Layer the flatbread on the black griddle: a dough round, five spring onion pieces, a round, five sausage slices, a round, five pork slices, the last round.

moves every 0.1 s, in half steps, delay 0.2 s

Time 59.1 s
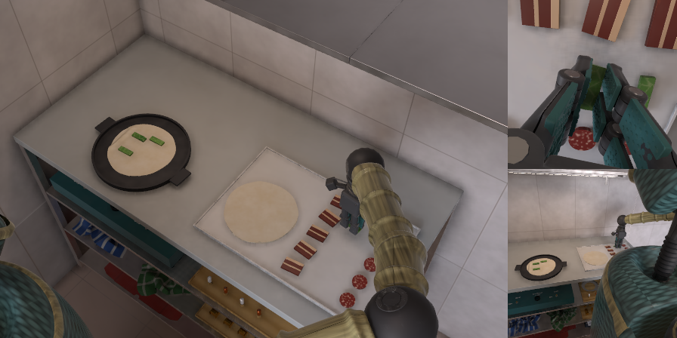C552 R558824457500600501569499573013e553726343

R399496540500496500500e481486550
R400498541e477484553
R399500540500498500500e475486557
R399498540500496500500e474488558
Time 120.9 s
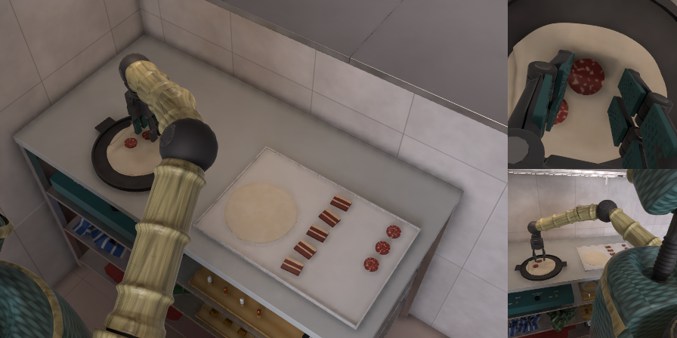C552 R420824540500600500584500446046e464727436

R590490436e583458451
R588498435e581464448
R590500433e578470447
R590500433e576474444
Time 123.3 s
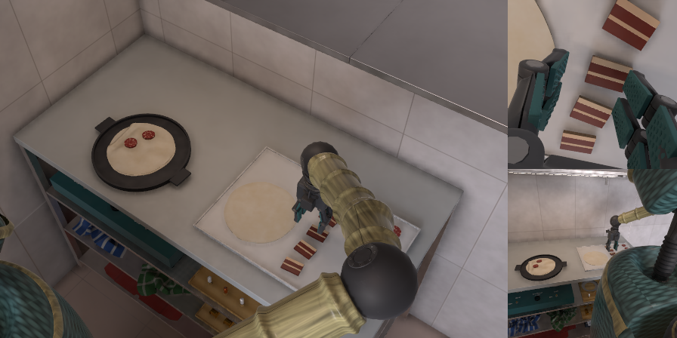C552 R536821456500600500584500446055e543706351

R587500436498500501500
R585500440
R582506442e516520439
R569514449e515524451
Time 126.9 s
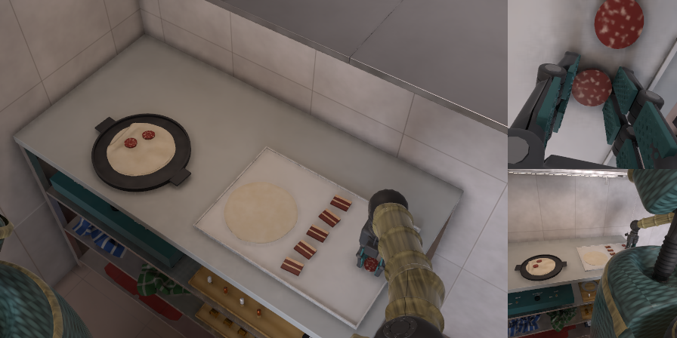C552 R571831431500600500584500446035e553717326

R488462504
R480462513
R475470517
R483484511
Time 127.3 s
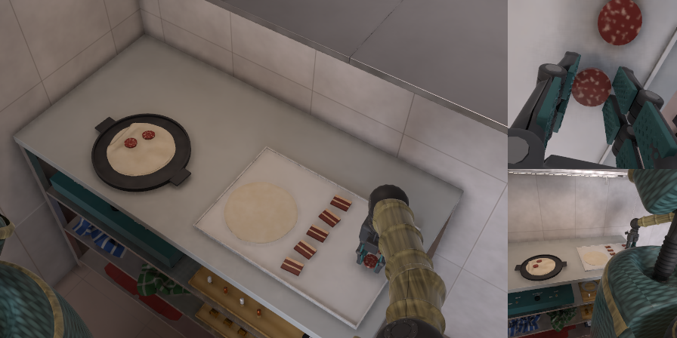C552 R570826432500600500584500446035e553716324

hold
hold
hold
hold
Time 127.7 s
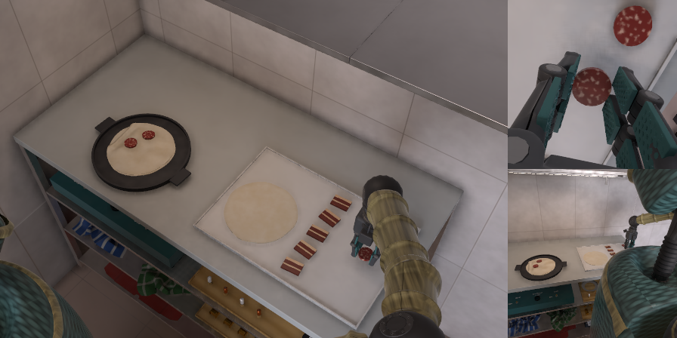C552 R566822434500600500584500446035e551713326

hold
R480498510
R457496523e495492519
R430494536e490486536
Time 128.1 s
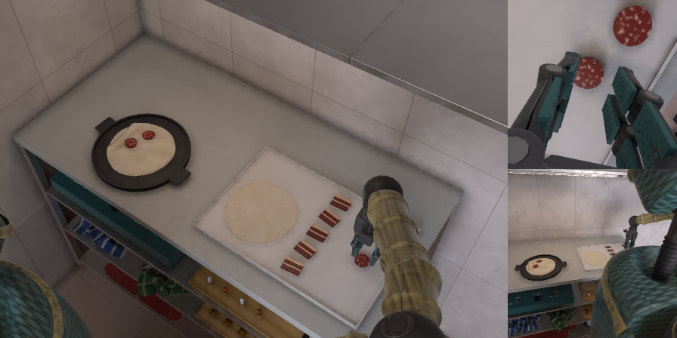C552 R567822434500600500584500446035e551713326

R411492545e484478548
R402492550e479476559
R400494554e478476563
R400494554e474478565
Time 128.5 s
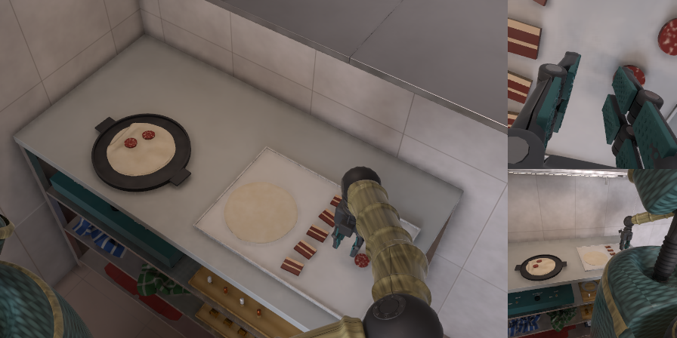C552 R553822441500600500584500446035e549710333

R401496551e473480566
R399496552e471482568
R400496554e466482571
R402498553e465486572
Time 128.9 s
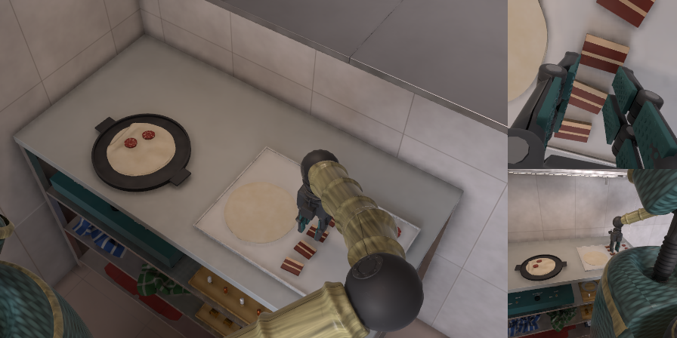C552 R531821453500600500584500446035e543705348

R401498551e462488572
R399500552e459488572
R399500552e456492574
R402498553e453494574
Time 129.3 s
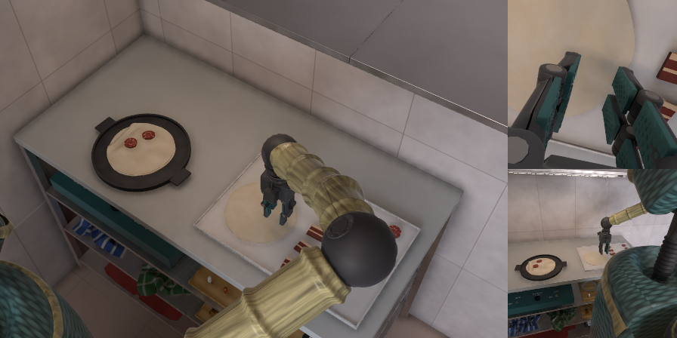C552 R509820464500600500584500446035e535701364

R402498553e451496571
R401500551e448498570
R400500554e445500570
R400500554e442502569
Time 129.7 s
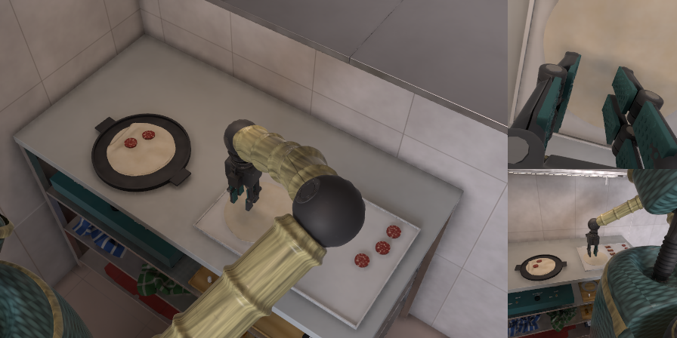C552 R487820476500600500584500446035e525699380

R402498553e441504568
R401498551e439506565
R401500551e436508564
R400502554502500499500e433512564
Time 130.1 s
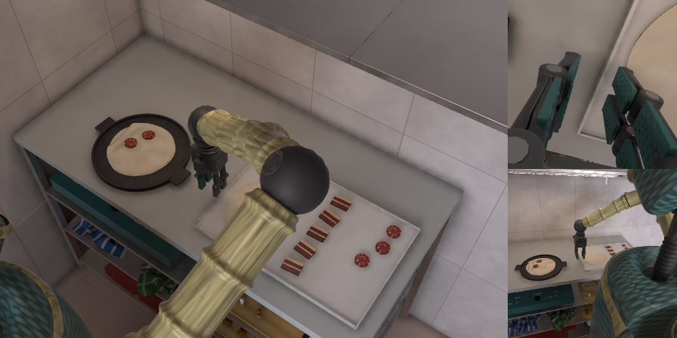C552 R465820488500600500584500446035e512700396

R400498554e431512561
R401500551e431516558
R402500553e429518555
R402500553e426522554
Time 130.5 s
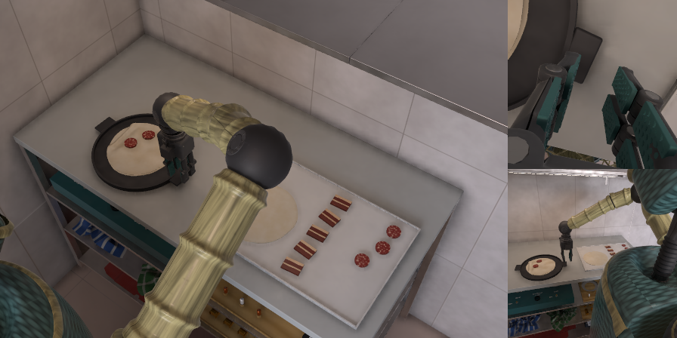C552 R443820500500600500584499446035e497702410

R400500554e423524551
R402504553e422528550
R407510549e425532547
R426524539
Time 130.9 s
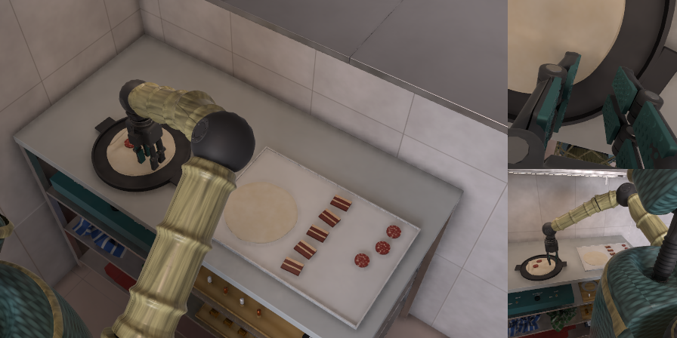C552 R422820511500600500584500446035e481706422

R446536529
R474536515
R494528505
R502516499
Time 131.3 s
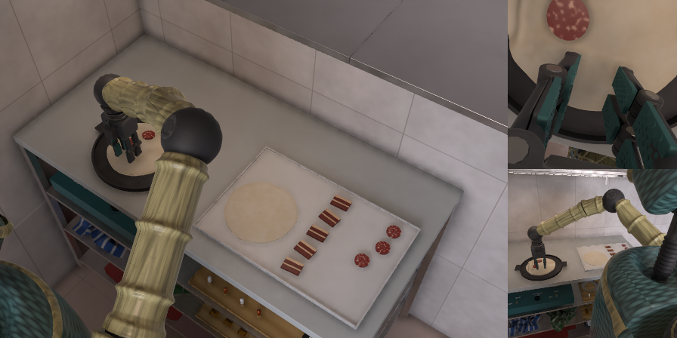C552 R405825520500600500584500446035e466714431

hold
hold
hold
hold
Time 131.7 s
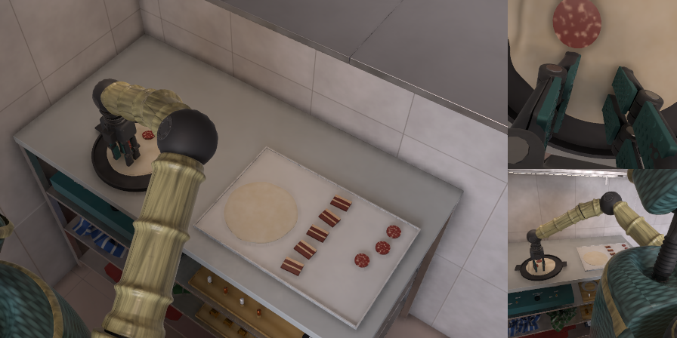C552 R404829521500600500584500446035e465716432

R502500499
hold
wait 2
R500480500e505494496
R506462495e513484490
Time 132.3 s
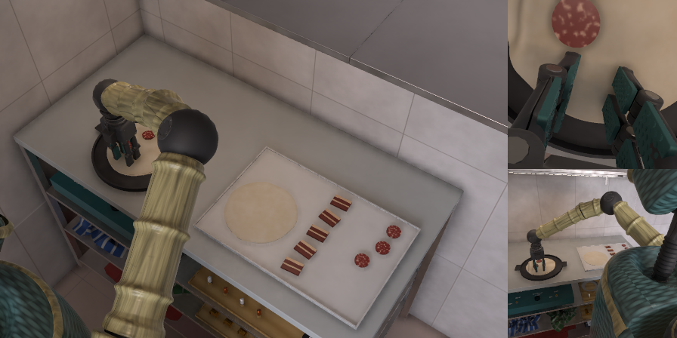C552 R404829521500600500584500446035e465716432

R539458478e536468475
R572468460500500500520e562460460
R593480451e577464453
R597492448e577472453
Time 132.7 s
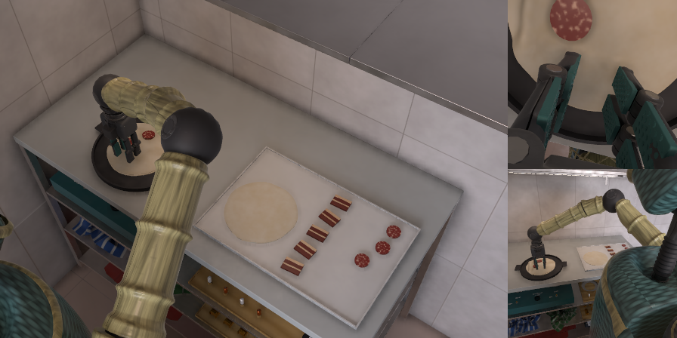C552 R407823519500600500584500446035e469712429

R595498450e575476453
R594498448e571480451
R594500448e569484449
R595500450e568486448
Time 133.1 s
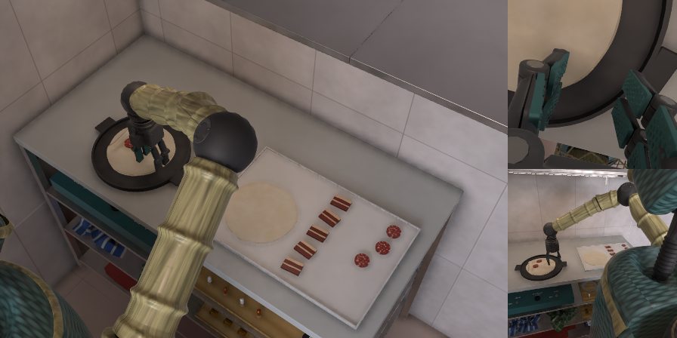C552 R428820508500600501584501446055e486705419

R595498450e567488446
R594500448e565490443
R594500448e562492442
R593500451e559492439
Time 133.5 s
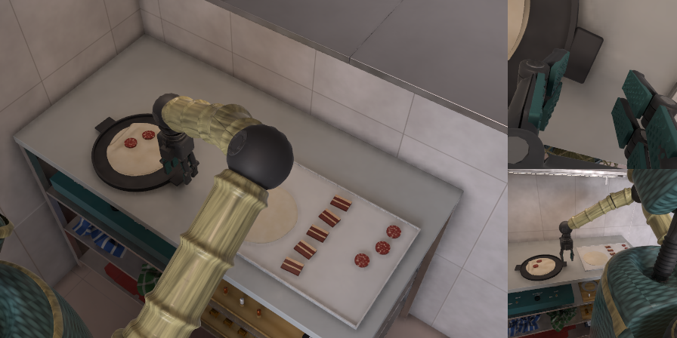C552 R449820497500600501584500446055e501701406

R593498451e558494438
R594500448e557498436
R594500448e556500435
R593500451e553502434
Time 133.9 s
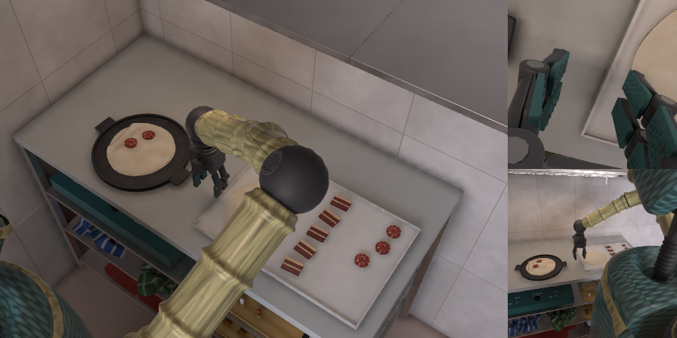C552 R469820485500600501584500446055e515699393

R593498451e548504435
R592498449e546504432
R592500449498500501500e545506430
R593500451e543510431
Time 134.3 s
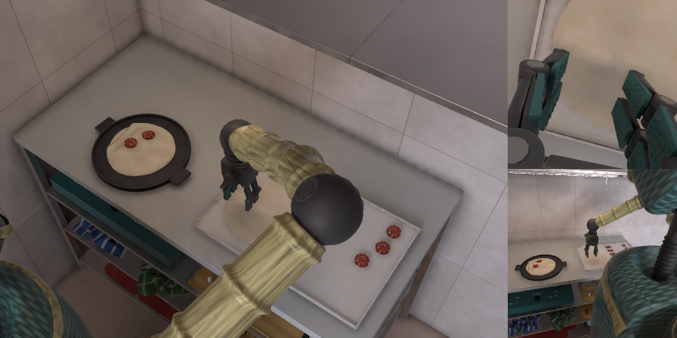C552 R490820474500600501584500446055e527700378

R593500451e540510431
R592500449e538512431
R592500449e533514432
R593500451e530514434
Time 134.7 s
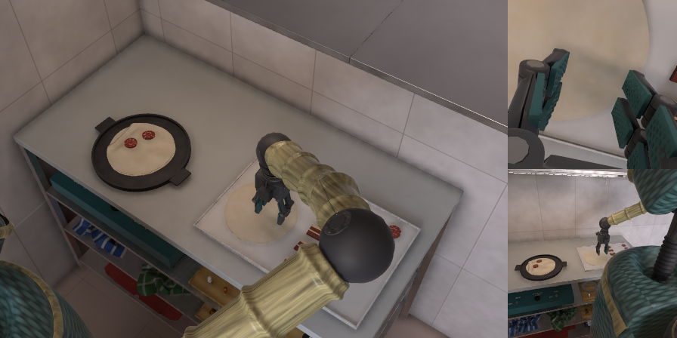C552 R511820463499600500584501446055e537702362

R595500450e529516432
R593498451e527516434
R593500451e524518436
R592500452e522520440
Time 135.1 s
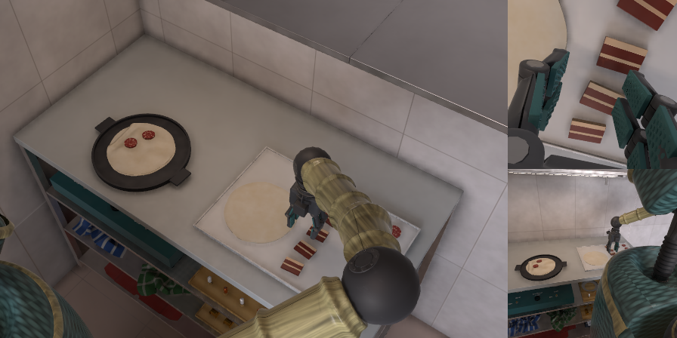C552 R532820452499600500584501446055e544705346

R591504451e521522441
R586506454e517520449
R571514461e514520462
R554520471e512520476
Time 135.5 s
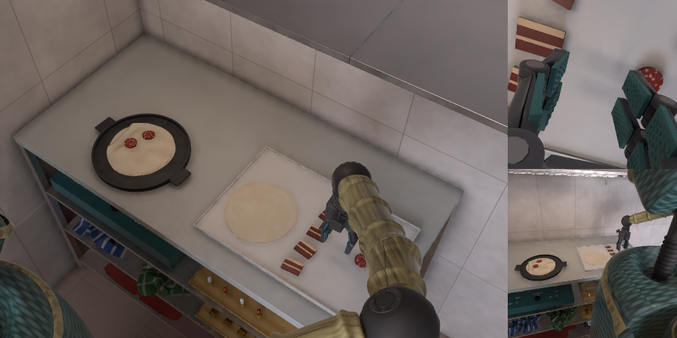C552 R553821441499600500584501446055e549710332

R531524484
R511524494
R500514500
hold
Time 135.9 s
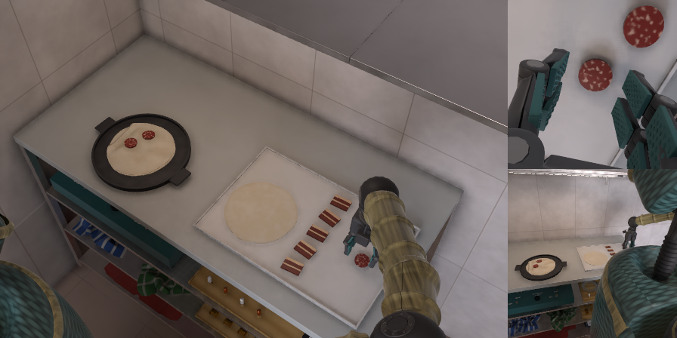C552 R565825434499600500584500446055e552714326

hold
hold
hold
R497498502
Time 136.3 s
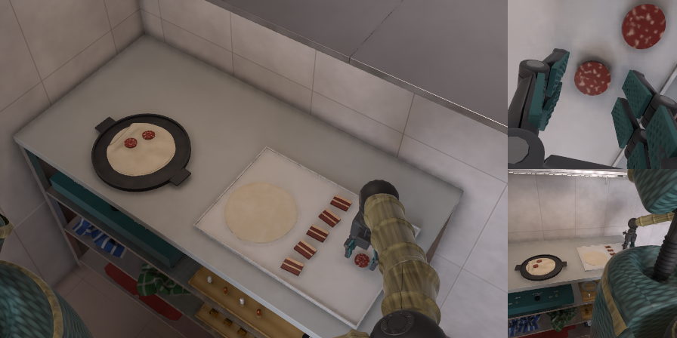C552 R565827434500600500584500446055e552715327

hold
hold
hold
R500508500
R503518500
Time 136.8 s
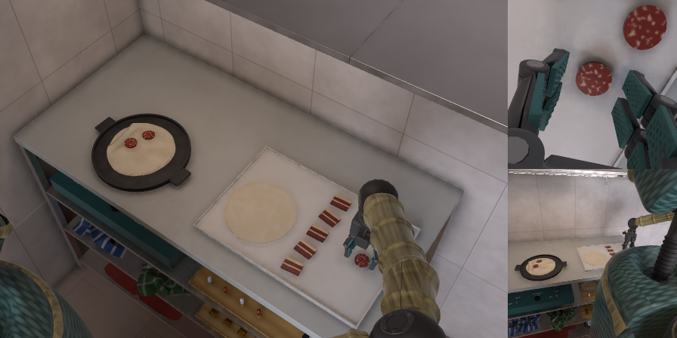C552 R565827434500600500584500446055e552715327

R501524502
R500522500500500500491
R499514498
R499506498
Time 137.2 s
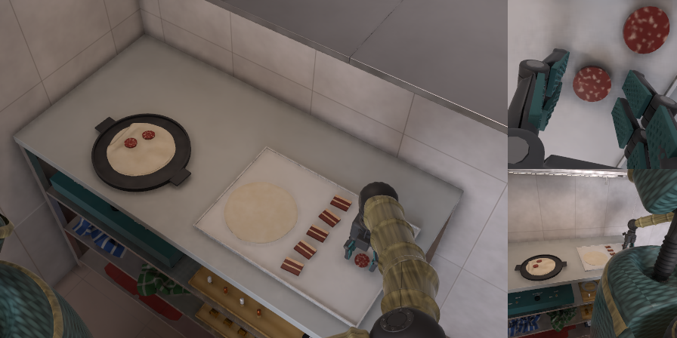C552 R565830434500600500584500446055e552716329

R497504500
hold
hold
R497504500500500500490
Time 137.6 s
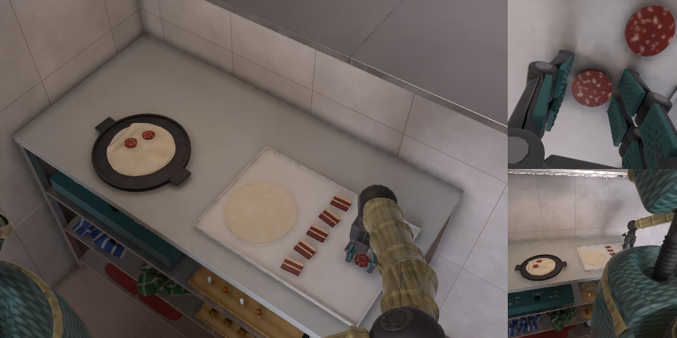C552 R565832434500600500584500446046e552716329

hold
R500504500498500501493
R502504499498500501497
hold
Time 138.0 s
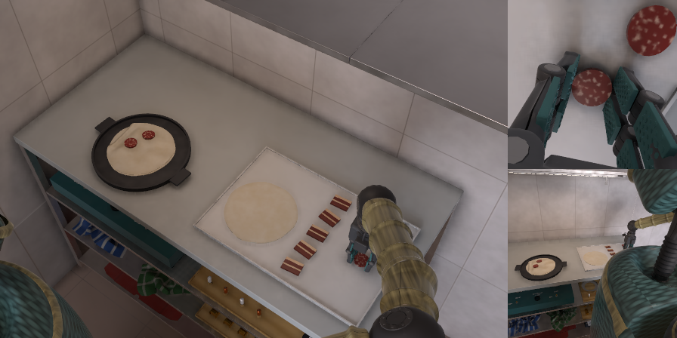C552 R565831434501600500584500446036e552716329

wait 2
R500496500
R498486501
R495472504e498494491
R488462507
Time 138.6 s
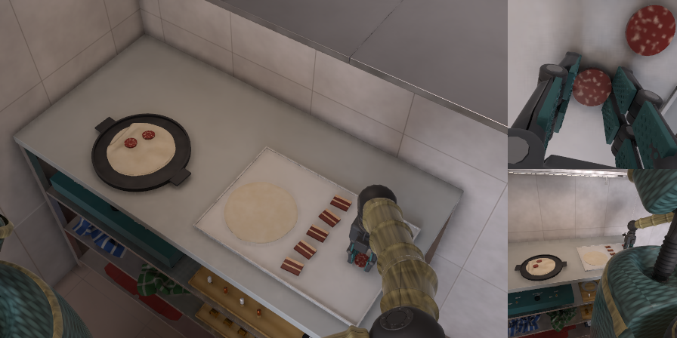C552 R565831434500600500584500446034e552716329

R480464510
R477470515
R483484511
hold
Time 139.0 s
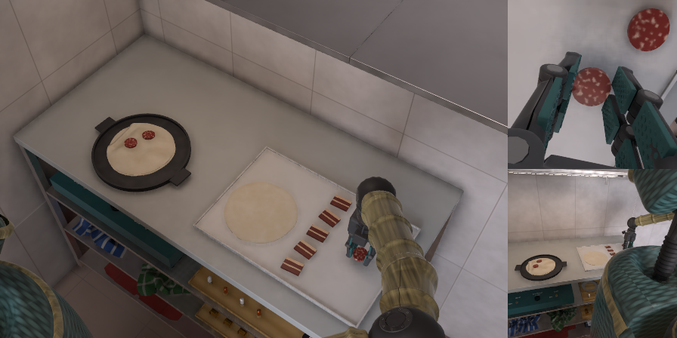C552 R563825436500600500584500446034e551713328

hold
hold
R498498501
hold
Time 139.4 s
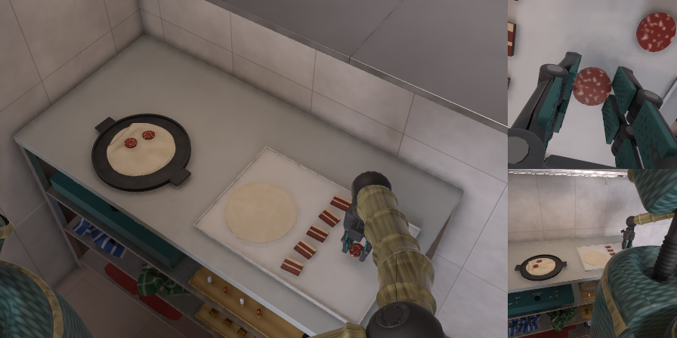C552 R561823437500600500584500446034e551712329

R489498506
R471498515
R448496527e492490526
R424492538e488486540
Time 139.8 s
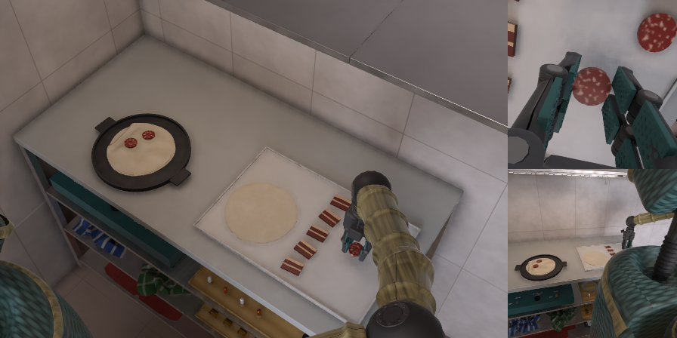C552 R560823437500600500584500446034e550712330

R410492547e480480553
R403492552e476478561
R403494552e475478562
R402494550e473480564
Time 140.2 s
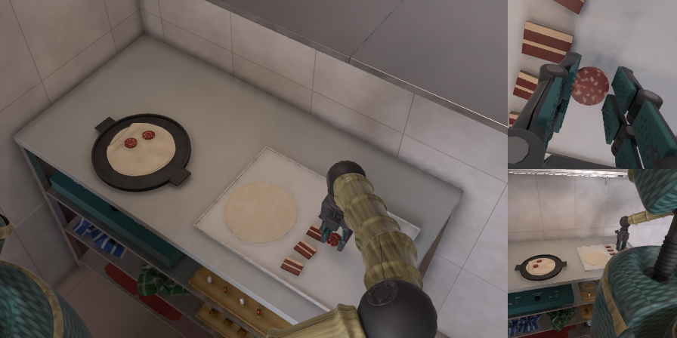C552 R545821445500600500584500446034e547708338

R403494552e470482566
R403496552e467484568
R403498552e465486570
R402500550e464488571
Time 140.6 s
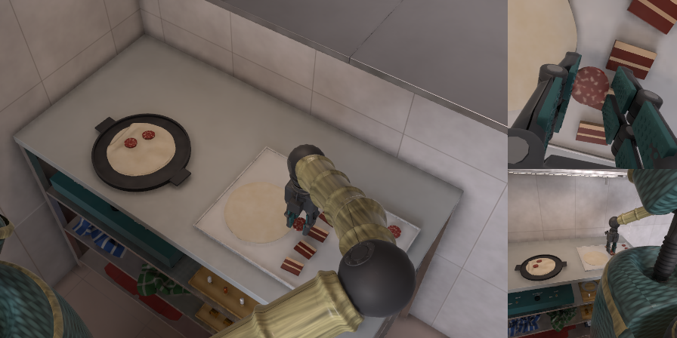C552 R524820457500600500584500446034e541704353

R403500552e461490570
R405500550e456492571
R405498550e454494568
R403498552e452496569
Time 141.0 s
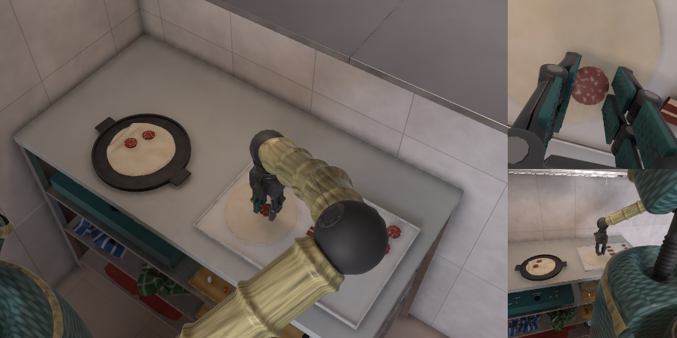C552 R503820468500600500584500446034e533701369

R403498552e450498569
R403500552e447498569
R402500550e443500567
R403498552e442504565
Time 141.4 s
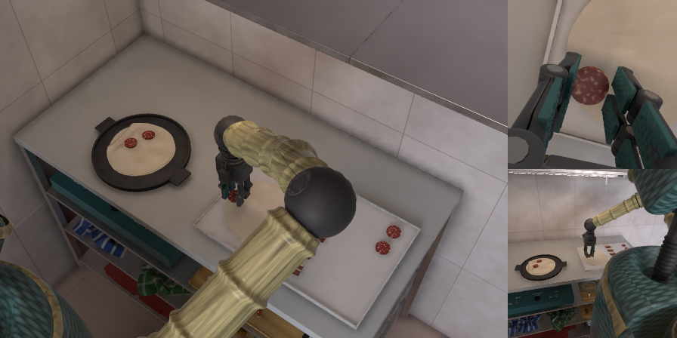C552 R482820479500600500584500446034e522699385

R403500552e440508563
R405500550e439508562
R405500550e438510560
R403498552e434512558
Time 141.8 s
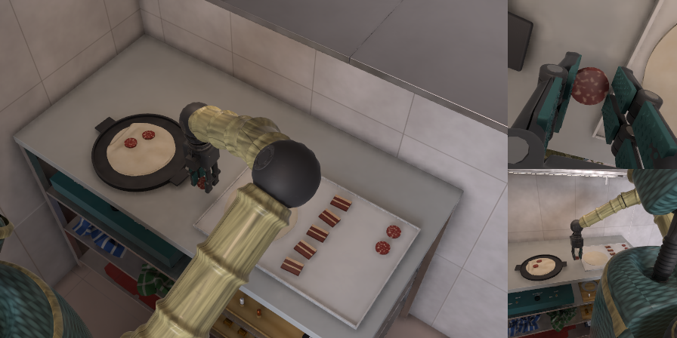C552 R460820491500600500584500446034e509700400

R403500552e433516557
R403500552e430516554
R405500550e429518552
R403500552e428522550
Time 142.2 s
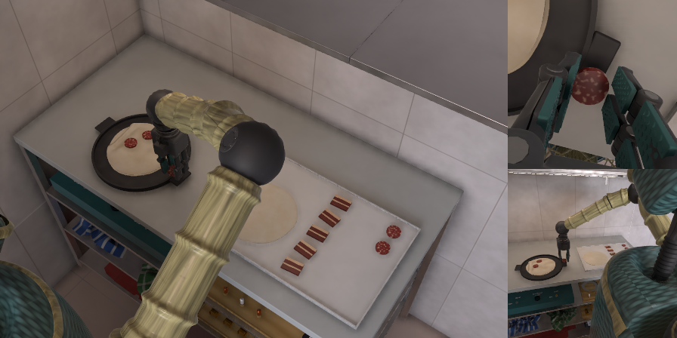C552 R439820502500600499584500446034e494703413

R405502550e427526549
R407508549e425530547
R419518542e433532541
R439530532e447534533
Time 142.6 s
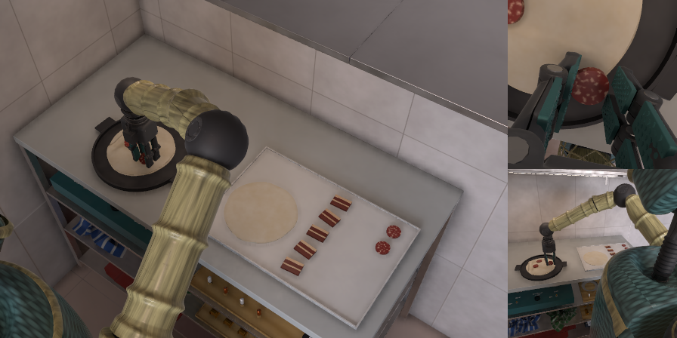C552 R418820513500600499584500446034e478708424

R465536520e467530523
R488532507e488522514
R498522501e498512507
Re500504503
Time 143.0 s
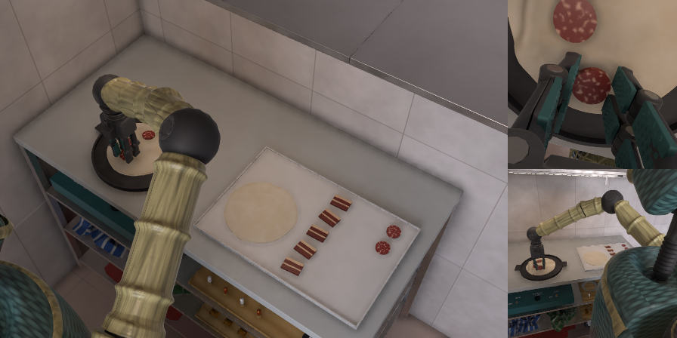C552 R404826521500600499584500446034e466715432

hold
hold
hold
R502500499
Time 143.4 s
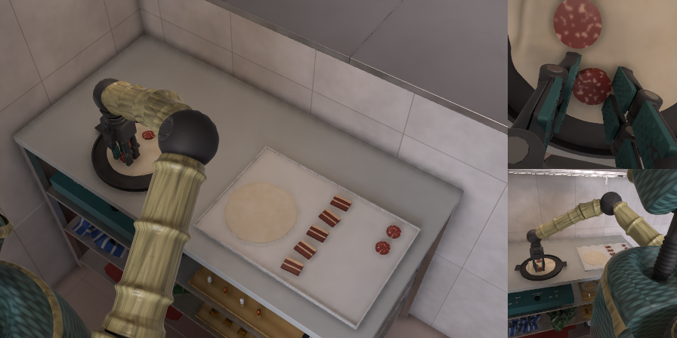C552 R404829521500600500584500446034e466716432

hold
R500500497
hold
hold
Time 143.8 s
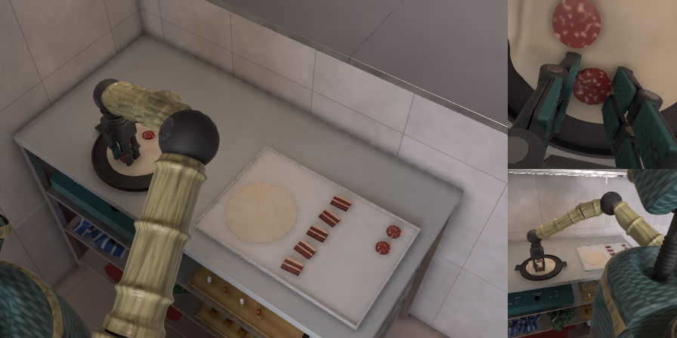C552 R404829521499600500584501446034e466716432

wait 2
R500500500499502498513
hold
R500500500500500500500
hold
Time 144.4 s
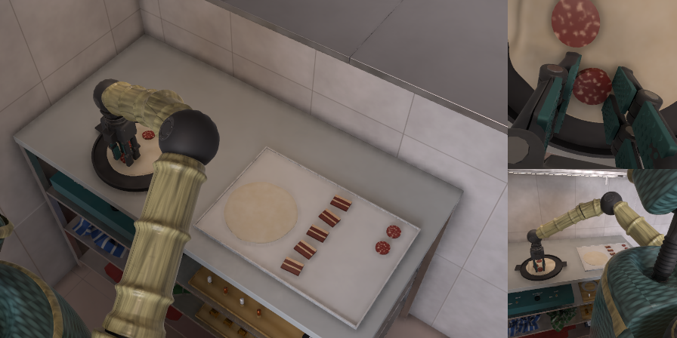C552 R404829520500600500584500445035e466716432

hold
hold
hold
hold
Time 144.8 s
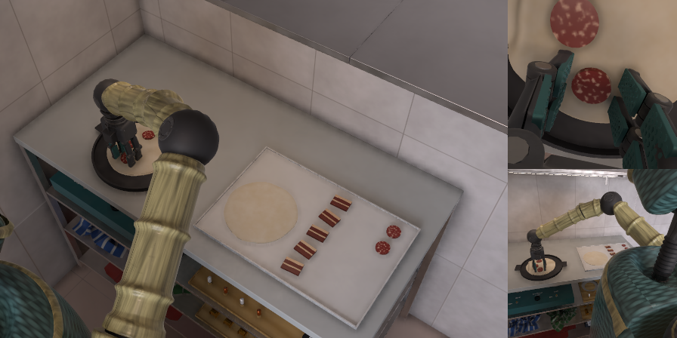C552 R404829520500600500584500445047e466716432

R505478496
R515460493e518476484
R545456480e542468473
R577468466500500500508e564466461
R597480458e577468453
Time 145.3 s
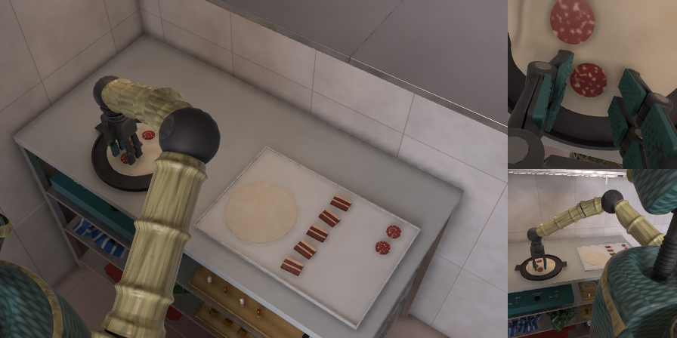C552 R406825520500600500584500445047e467713431

R601492455e580476453
R601498455e577480453
R601500455e575484450
R603500454e572488450
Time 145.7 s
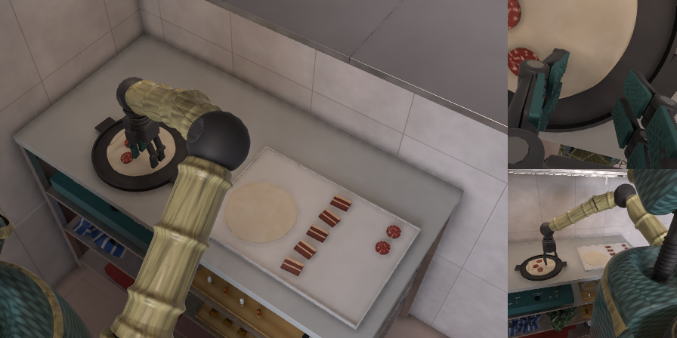C552 R425820511500600501584500445055e483706421

R604500455e570488446
R601500455e567490446
R600500456e566494444
R601498455e563494441
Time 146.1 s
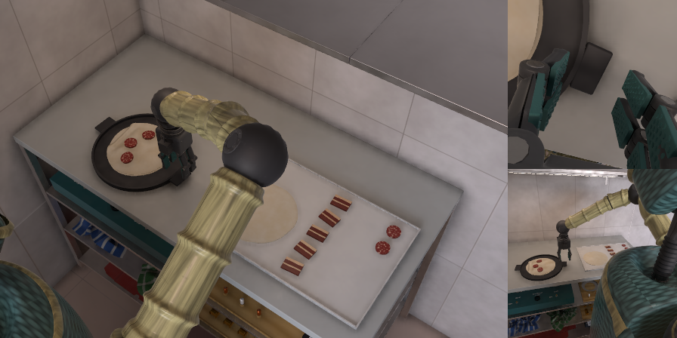C552 R447820501500600501584500445055e499703410

R603500454e562498440
R601500455e559500439
R600500456e556502439
R600498456e556502435
